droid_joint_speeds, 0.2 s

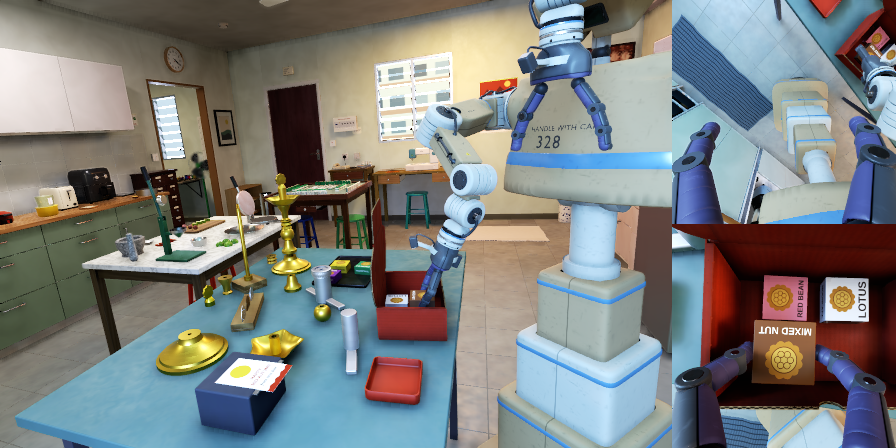R joints 89 -8 -128 75 -69 -12 -51, 441 -148 873, 30 -28 -91, -67 -75 1, 53, tips 0 -35 146, 0 35 146. L joints 143 5 -120 84 -74 54 -107, 387 133 1232, 0 0 -100, 0 -100 0, 126, tips 0 75 146, 0 -74 147. Torso joints 585. Base. Camera 1018 524 1277, -46 -86 -23, -87 48 -9

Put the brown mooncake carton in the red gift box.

[-0.15, 0.04, 0.05, -0.09, 0.01, -0.16, -0.15, 0.69, 0.000, 0.000, 0.000, 0.000, 0.000, 0.000, 0.00, 0.00, 0.00, 0.00, 0.00, 0.00, 0.00, 0.00, 0.000, 0.000, 0.000, 0.000, 0.000, 0.000, 0.001, 0.000, 0.000, 0.00]
